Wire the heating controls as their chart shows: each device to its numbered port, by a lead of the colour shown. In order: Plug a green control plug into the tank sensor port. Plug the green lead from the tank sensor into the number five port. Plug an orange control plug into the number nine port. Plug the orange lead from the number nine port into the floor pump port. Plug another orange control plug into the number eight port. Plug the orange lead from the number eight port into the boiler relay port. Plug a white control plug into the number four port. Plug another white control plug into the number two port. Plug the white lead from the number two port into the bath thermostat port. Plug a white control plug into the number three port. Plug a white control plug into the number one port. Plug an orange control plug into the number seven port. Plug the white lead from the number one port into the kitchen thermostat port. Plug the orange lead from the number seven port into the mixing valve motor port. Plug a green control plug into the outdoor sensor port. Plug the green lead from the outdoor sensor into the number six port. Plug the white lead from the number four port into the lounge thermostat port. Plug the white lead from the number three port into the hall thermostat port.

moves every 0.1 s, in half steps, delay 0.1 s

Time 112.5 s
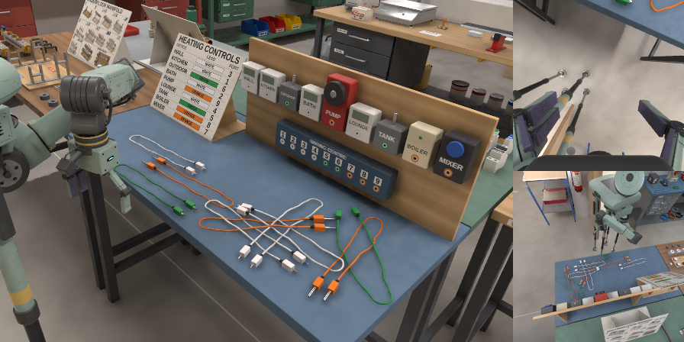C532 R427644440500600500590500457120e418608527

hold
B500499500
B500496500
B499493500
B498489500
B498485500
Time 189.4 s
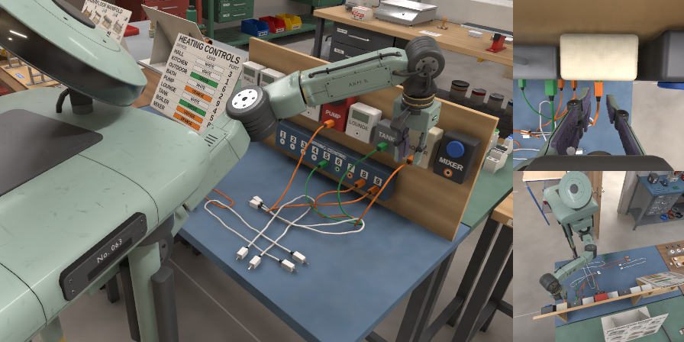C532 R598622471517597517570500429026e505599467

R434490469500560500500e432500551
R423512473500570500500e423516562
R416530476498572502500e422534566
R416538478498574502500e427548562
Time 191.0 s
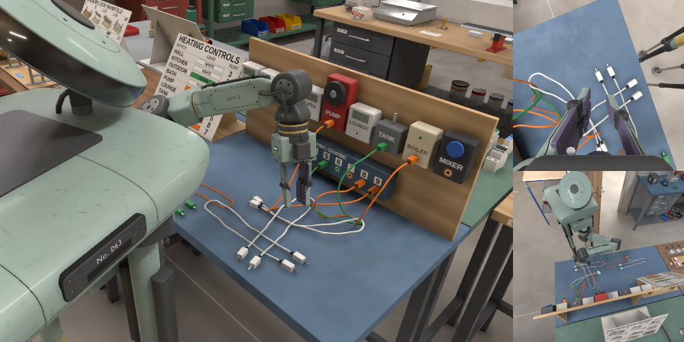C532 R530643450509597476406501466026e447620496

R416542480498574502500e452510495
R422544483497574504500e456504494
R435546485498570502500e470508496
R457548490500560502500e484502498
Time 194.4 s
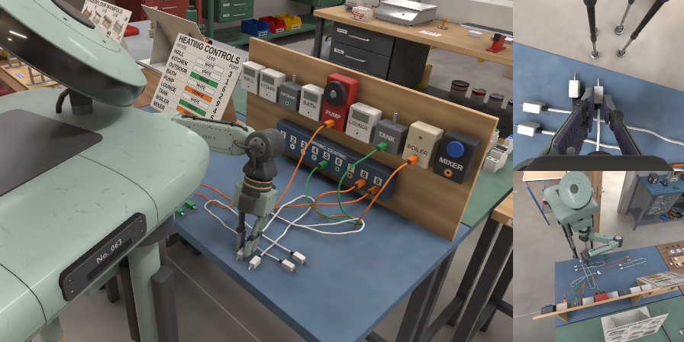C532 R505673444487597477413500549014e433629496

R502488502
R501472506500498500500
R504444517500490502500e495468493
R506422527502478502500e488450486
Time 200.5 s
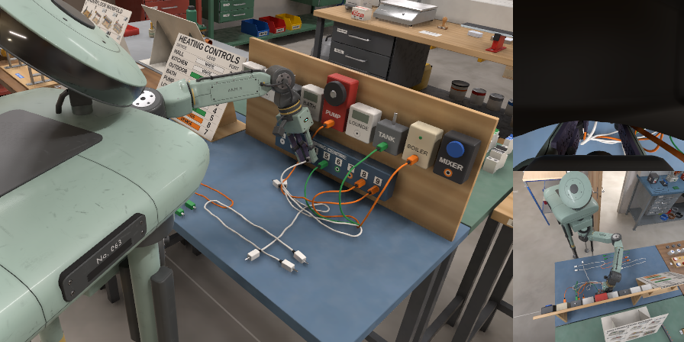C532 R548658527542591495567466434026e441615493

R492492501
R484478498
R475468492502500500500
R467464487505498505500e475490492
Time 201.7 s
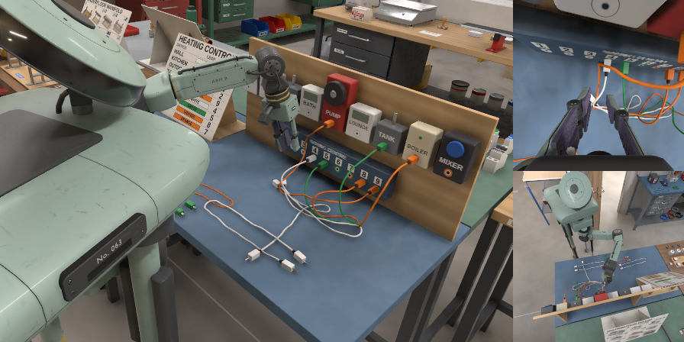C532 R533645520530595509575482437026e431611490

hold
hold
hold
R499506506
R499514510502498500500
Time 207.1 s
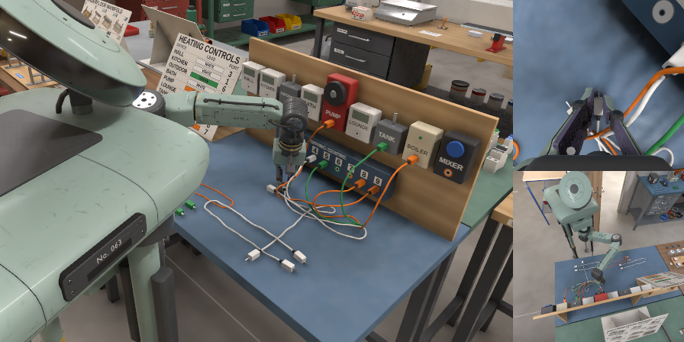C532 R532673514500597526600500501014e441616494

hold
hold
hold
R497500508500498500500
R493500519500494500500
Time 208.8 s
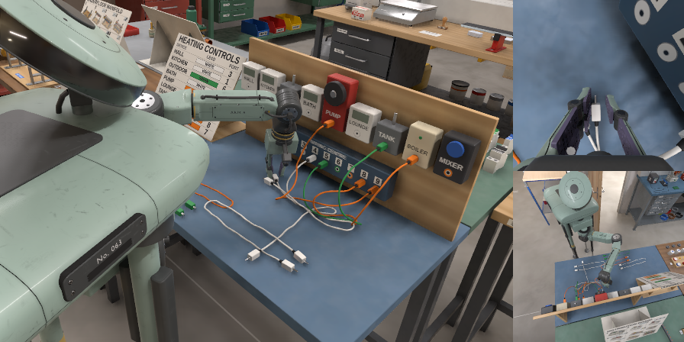C532 R526673528496597525598500518024e440616494

R501500490
R502502484
R505502480
R504502484
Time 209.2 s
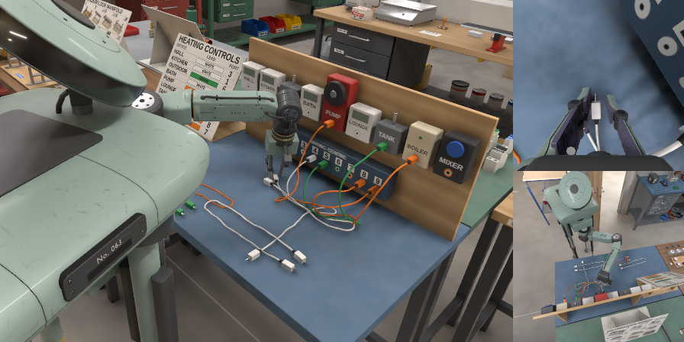C532 R526673526496597525598500518024e440616494

R501502490
R501502496
hold
hold
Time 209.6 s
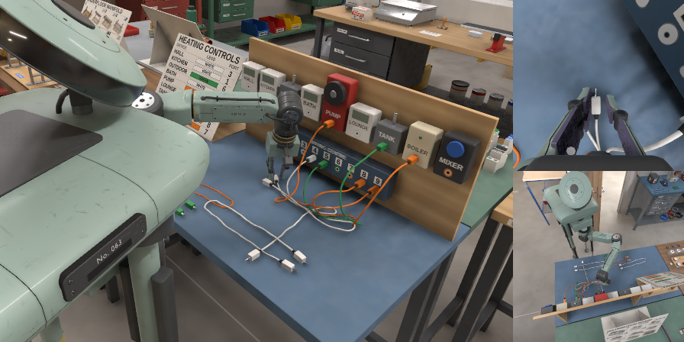C532 R527673524496597526598500518024e440616494

hold
R494502499
R488502496
R488502496
R495502495
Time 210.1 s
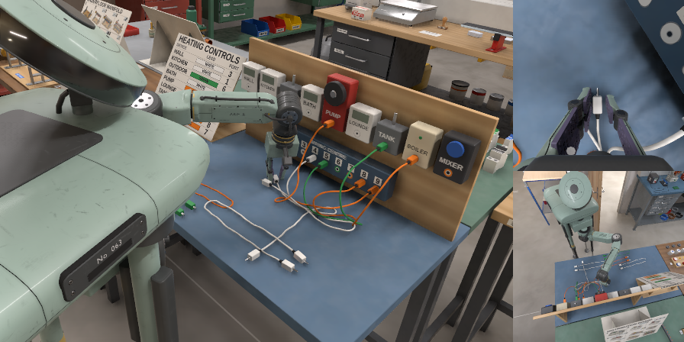C532 R526673524496597525598500518024e439616494

R502500486
R507500479
R509502479
R506502485500498500500
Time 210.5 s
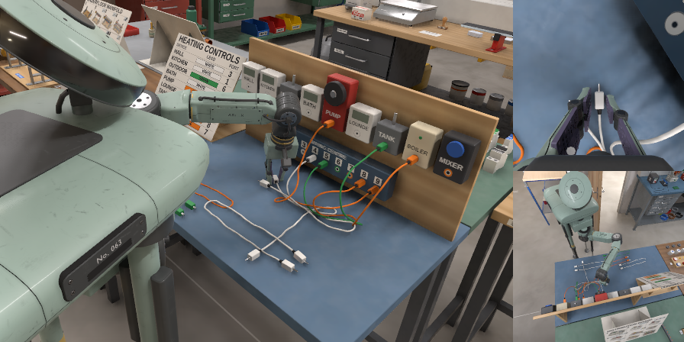C532 R526673521496597525598500518024e439616493

hold
hold
hold
hold
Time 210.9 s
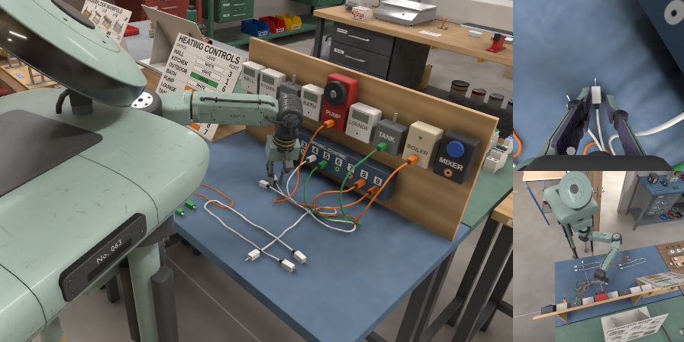C532 R526673519495597525598500519024e439616494

R502500498
R503500496500500500476
hold
R500500498
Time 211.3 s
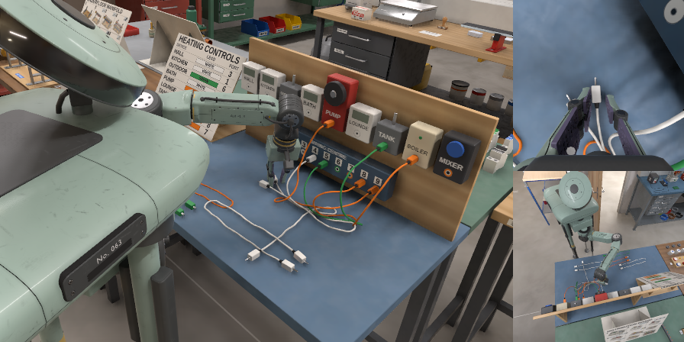C532 R526673519495597525598500519023e440616494

R500500498
hold
hold
hold
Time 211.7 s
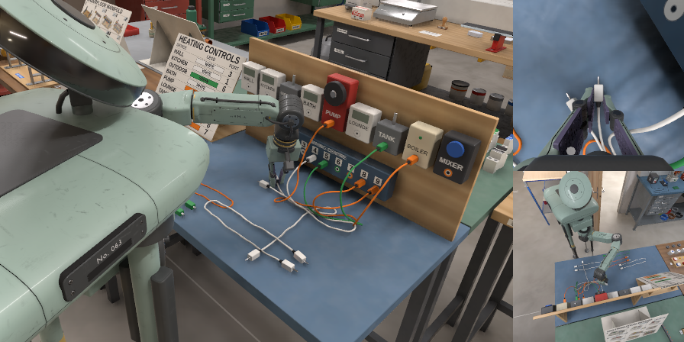C532 R527673518495597525598500519014e440616494

R500496502
R499490504500502500500e499488496
R499476508500508500500
R496466514500518500500
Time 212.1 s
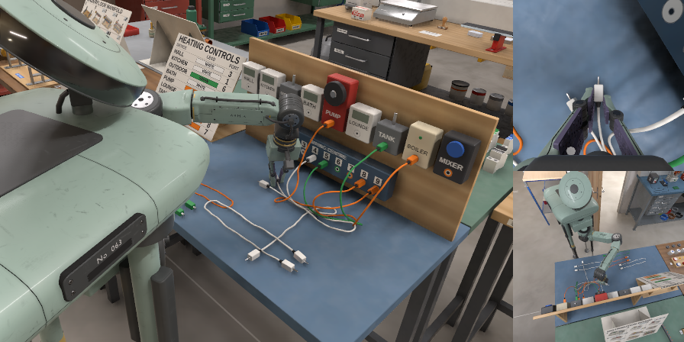C532 R527672519495597525598500518014e439615493

R497460522502536500500
R496460530504556501500
R499462536504568499500e468508498
R501470538502568498500e470512498
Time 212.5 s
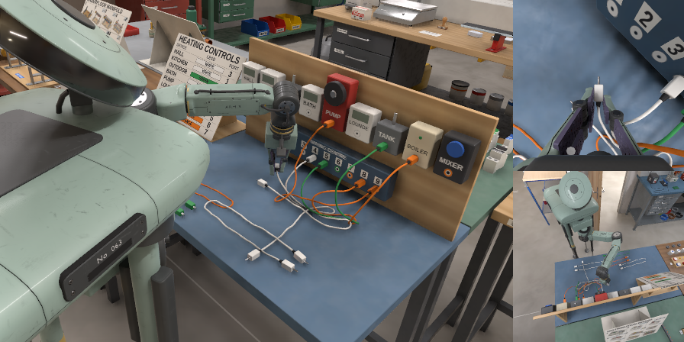C532 R526664523502596527600500492014e436614492

R502474541502568498500e478518501
R503480539504568499500e481524503
R506488531504558499500e491522505
R509496525502544498500
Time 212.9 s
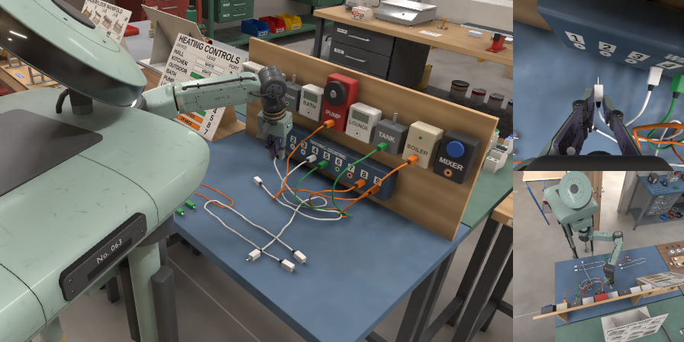C532 R526658531516596524584499445014e431617492

R510500518502524498500
R508502513
R507502511502502500500
R505502509
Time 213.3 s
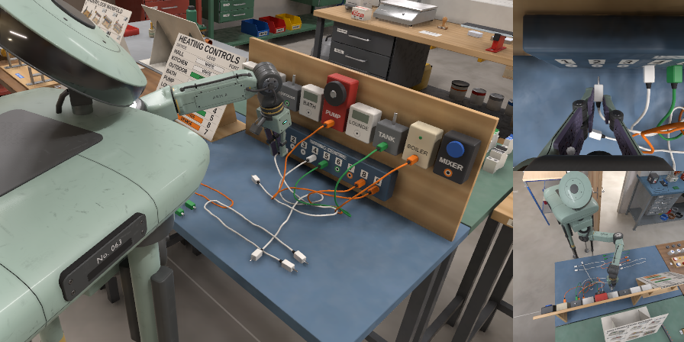C532 R528658535522595521570500429014e431621493

hold
R502500502
hold
hold
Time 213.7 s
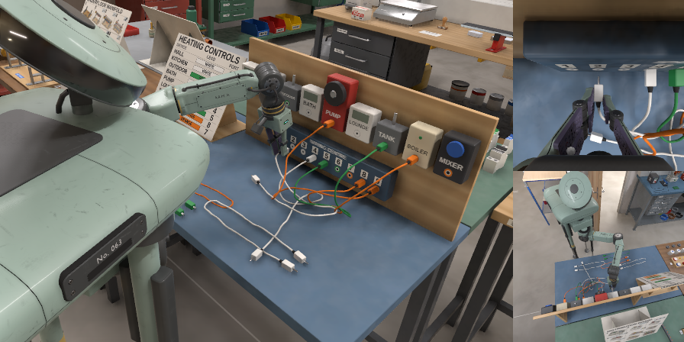C532 R529658536522595522570500429014e432621494

hold
R500498502
R501496504498500502500
R505496507
R507496507
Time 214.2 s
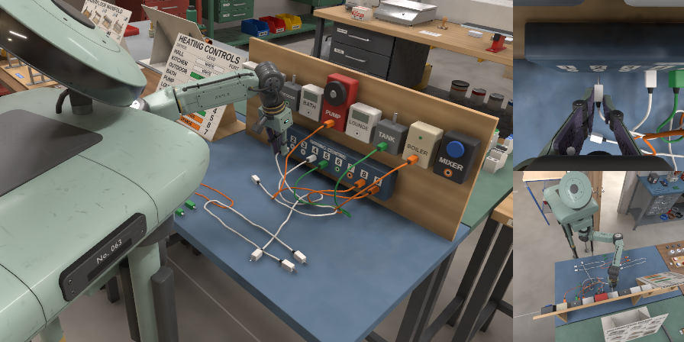C532 R529658537522595521570500429014e433621494

R509498509500500502500
R510498512
R512500512
R514500512
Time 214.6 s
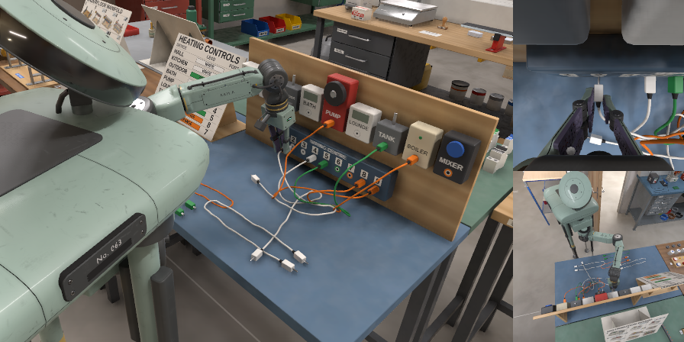C532 R531657539521596520570500429014e437621495

R514498514
R514498514
R514500514
hold
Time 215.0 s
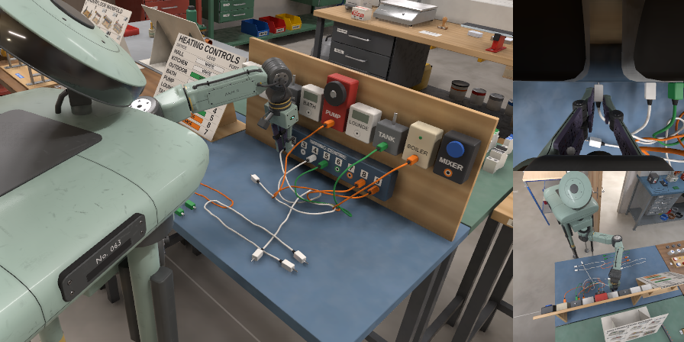C532 R533657541519596519570500429014e440621495

R505500507
R504500503
R500498500
R498498498e488494496
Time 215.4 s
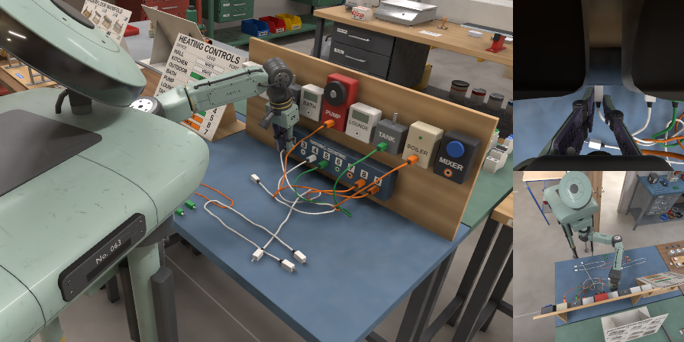C532 R533658541520596520570500429014e440621495

R498498498
hold
hold
hold
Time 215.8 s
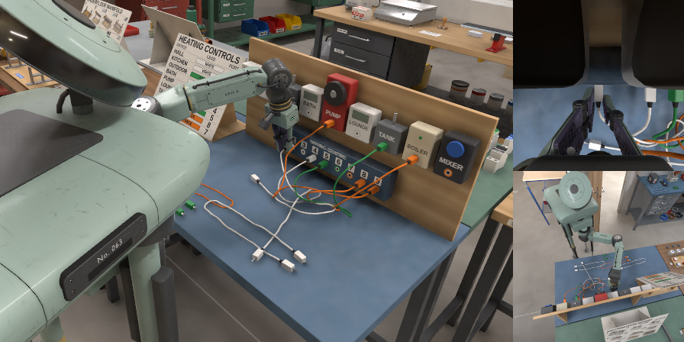C532 R533658541521596520570500429014e439620495

R498498498500500500514
R498498498500500500512
hold
hold
hold
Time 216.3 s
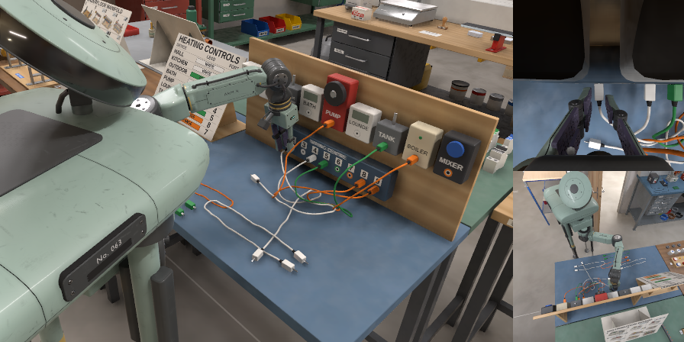C532 R533657541521596520570500429026e439620495

hold
R498498498
R496496497
R487486490500496500500
R471472480500488500500
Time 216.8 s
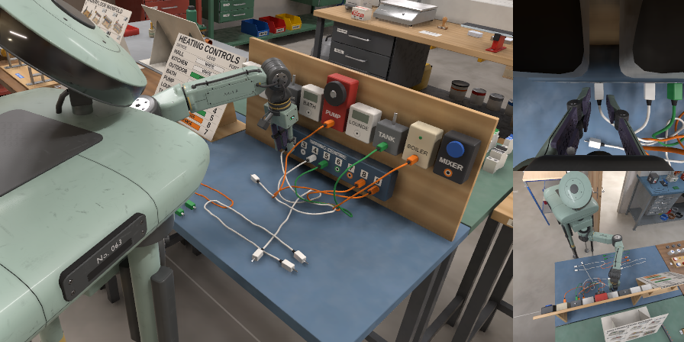C532 R532657540521596520570500429026e438620495

R461466472500470500500
R460472468498446500500e474462482
R464488467498432502500e484458482
R466500469498426502500e492464485
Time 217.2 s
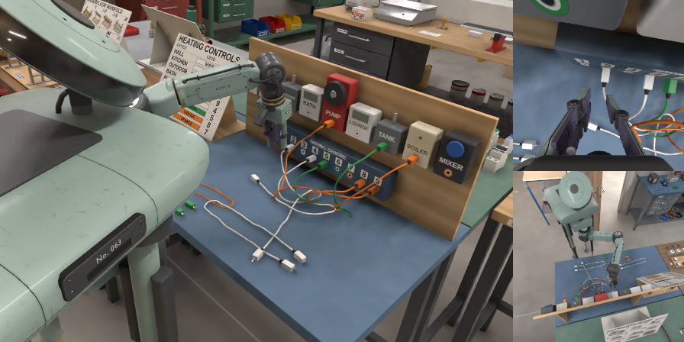C532 R525651535516596524585500447026e433615492

R468510467498424502500e498470488
R470518466498424500500e500472488
R470522466498426500500
R472524466498424500500
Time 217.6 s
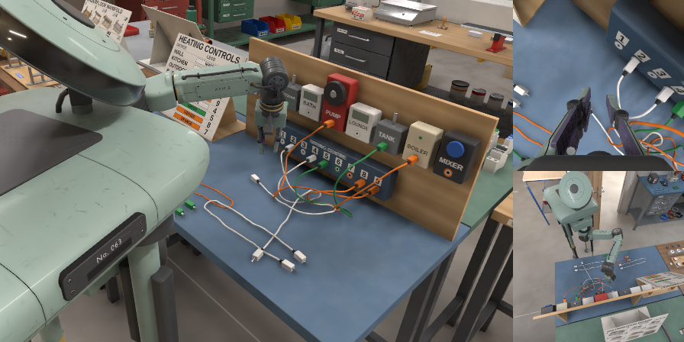C532 R518653528501596528600500498026e431608489

R476530470498432500500
R483534475498444500500e508494499
R488536482498462500500
R495530489498482500500
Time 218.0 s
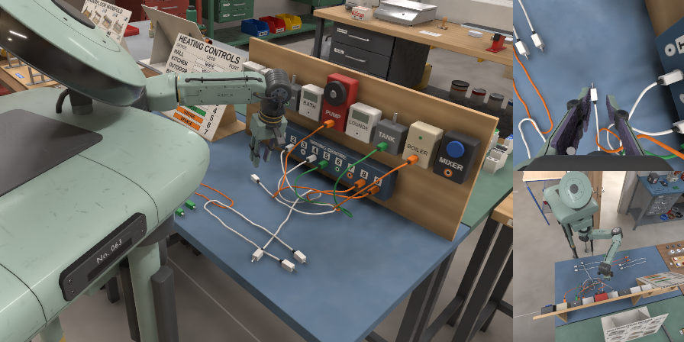C532 R513659521488596524589500546026e432606488

R499526494
R501520496
R500514498
hold
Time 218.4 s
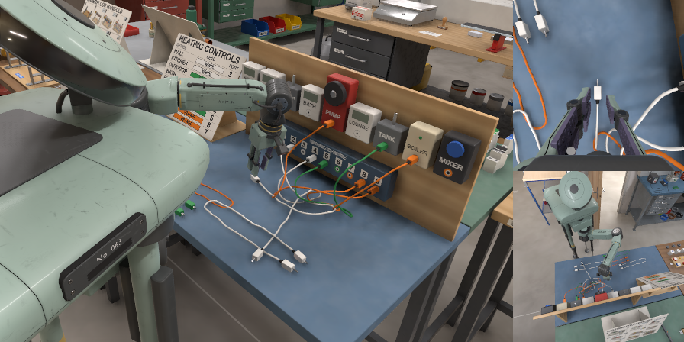C532 R513665520486597522585500553026e432607489

R500502500
hold
hold
R500504500
R500508500
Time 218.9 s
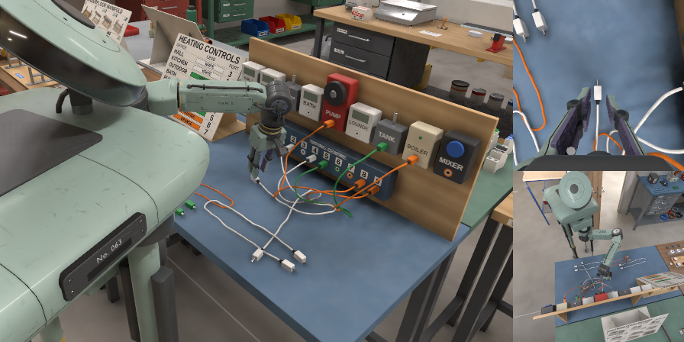C532 R513666520486597522585500553026e432608489

R500516498
R498520498
R498524498
R500524500
